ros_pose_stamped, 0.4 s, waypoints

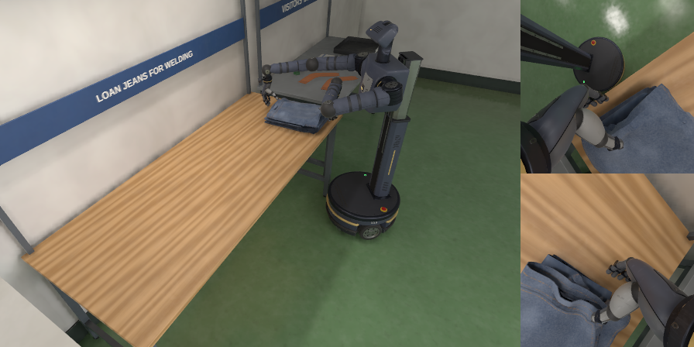R 642 -351 100, -52 38 -77, 62 -45 -64, 85, tips 15 -3 124, 21 96 125, 4 97 125, -13 98 121, -27 96 107. L 316 -113 100, 52 -38 -77, 62 -45 64, 85, tips 15 4 124, 21 -95 127, 4 -97 125, -13 -98 121, -28 -98 106. Base. Camera 874 1768 1184, -4 -77 -63, -99 9 -4
right_pose: {position: {x: 0.6418, y: -0.3510, z: 0.0998}, orientation: {x: -0.838, y: -0.427, z: 0.155, w: 0.303}}
right_gripper: {position: 0.0849}
right_thumb: {thumb_x: 0.0149, thumb_y: -0.0033, thumb_z: 0.1244}
right_index: {index_x: 0.0210, index_y: 0.0962, index_z: 0.1253}
right_middle: {middle_x: 0.0041, middle_y: 0.0968, middle_z: 0.1251}
right_ring: {ring_x: -0.0127, ring_y: 0.0977, ring_z: 0.1212}
right_little: {little_x: -0.0271, little_y: 0.0960, little_z: 0.1065}
left_pose: {position: {x: 0.3162, y: -0.1127, z: 0.0997}, orientation: {x: 0.838, y: 0.425, z: 0.155, w: 0.306}}
left_gripper: {position: 0.0845}
left_thumb: {thumb_x: 0.0152, thumb_y: 0.0035, thumb_z: 0.1243}
left_index: {index_x: 0.0207, index_y: -0.0948, index_z: 0.1273}
left_middle: {middle_x: 0.0044, middle_y: -0.0973, middle_z: 0.1251}
left_ring: {ring_x: -0.0127, ring_y: -0.0979, ring_z: 0.1212}
left_little: {little_x: -0.0277, little_y: -0.0976, little_z: 0.1058}
base: {forward: 0.0000, left: 0.0000, turn_left: 0.000}

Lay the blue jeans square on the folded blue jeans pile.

right_pose: {position: {x: 0.6421, y: -0.3511, z: 0.1226}, orientation: {x: -0.838, y: -0.427, z: 0.155, w: 0.303}}
right_gripper: {position: 0.0846}
right_thumb: {thumb_x: 0.0145, thumb_y: -0.0040, thumb_z: 0.1244}
right_index: {index_x: 0.0209, index_y: 0.0965, index_z: 0.1253}
right_middle: {middle_x: 0.0041, middle_y: 0.0970, middle_z: 0.1251}
right_ring: {ring_x: -0.0123, ring_y: 0.0983, ring_z: 0.1217}
right_little: {little_x: -0.0273, little_y: 0.0977, little_z: 0.1062}
left_pose: {position: {x: 0.3159, y: -0.1128, z: 0.1212}, orientation: {x: 0.838, y: 0.425, z: 0.154, w: 0.307}}
left_gripper: {position: 0.0844}
left_thumb: {thumb_x: 0.0153, thumb_y: 0.0036, thumb_z: 0.1249}
left_index: {index_x: 0.0208, index_y: -0.0990, index_z: 0.1250}
left_middle: {middle_x: 0.0044, middle_y: -0.0979, middle_z: 0.1252}
left_ring: {ring_x: -0.0127, ring_y: -0.0978, ring_z: 0.1212}
left_little: {little_x: -0.0277, little_y: -0.0977, little_z: 0.1058}
base: {forward: -0.0001, left: 0.0000, turn_left: 0.000}
